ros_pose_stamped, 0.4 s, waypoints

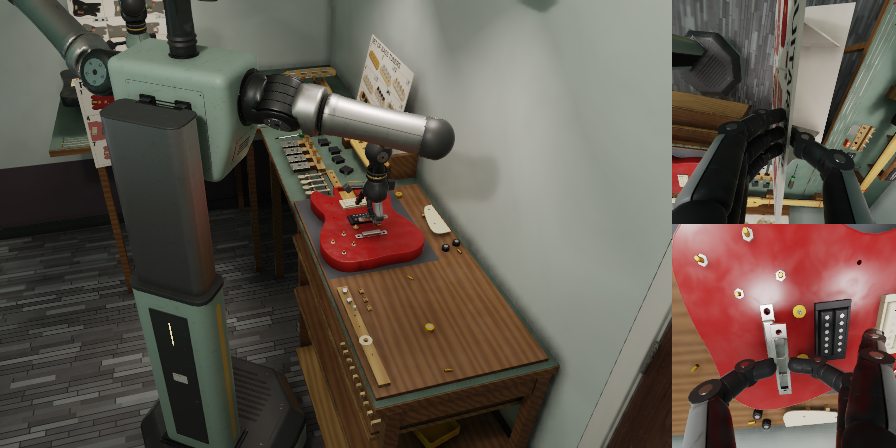R 344 -396 106, 1 1 -100, 84 55 2, 11, tips 0 -17 129, 23 91 139, 0 12 130, -23 92 138. L 433 413 402, 6 5 -100, 72 69 8, 0, tips 0 9 144, 23 -6 146, 0 -6 146, -23 -6 146. Base. Camera -1059 -747 1122, 77 26 -59, 33 -94 2
right_pose: {position: {x: 0.3435, y: -0.3960, z: 0.1056}, orientation: {x: 0.475, y: 0.880, z: 0.010, w: 0.003}}
right_gripper: {position: 0.0109}
right_thumb: {thumb_x: 0.0000, thumb_y: -0.0170, thumb_z: 0.1286}
right_index: {index_x: 0.0230, index_y: 0.0908, index_z: 0.1388}
right_middle: {middle_x: 0.0000, middle_y: 0.0116, middle_z: 0.1302}
right_ring: {ring_x: -0.0230, ring_y: 0.0916, ring_z: 0.1383}
left_pose: {position: {x: 0.4334, y: 0.4127, z: 0.4018}, orientation: {x: 0.389, y: 0.920, z: 0.035, w: 0.015}}
left_gripper: {position: 0.0000}
left_thumb: {thumb_x: 0.0000, thumb_y: 0.0091, thumb_z: 0.1438}
left_index: {index_x: 0.0230, index_y: -0.0061, index_z: 0.1457}
left_middle: {middle_x: 0.0000, middle_y: -0.0061, middle_z: 0.1457}
left_ring: {ring_x: -0.0230, ring_y: -0.0060, ring_z: 0.1456}
base: {forward: 0.0000, left: 0.0000, turn_left: 0.000}

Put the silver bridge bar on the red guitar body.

right_pose: {position: {x: 0.3698, y: -0.3859, z: 0.0833}, orientation: {x: 0.462, y: 0.887, z: 0.006, w: 0.003}}
right_gripper: {position: 0.0000}
right_thumb: {thumb_x: 0.0000, thumb_y: -0.0137, thumb_z: 0.1268}
right_index: {index_x: 0.0230, index_y: 0.0927, index_z: 0.1377}
right_middle: {middle_x: 0.0000, middle_y: 0.0070, middle_z: 0.1281}
right_ring: {ring_x: -0.0230, ring_y: 0.0914, ring_z: 0.1387}
left_pose: {position: {x: 0.4335, y: 0.4132, z: 0.4025}, orientation: {x: 0.389, y: 0.920, z: 0.035, w: 0.016}}
left_thumb: {thumb_x: 0.0000, thumb_y: -0.0127, thumb_z: 0.1309}
left_index: {index_x: 0.0230, index_y: 0.0085, index_z: 0.1382}
left_middle: {middle_x: 0.0000, middle_y: 0.0078, middle_z: 0.1388}
left_ring: {ring_x: -0.0230, ring_y: 0.0081, ring_z: 0.1385}
base: {forward: -0.0001, left: 0.0000, turn_left: 0.000}
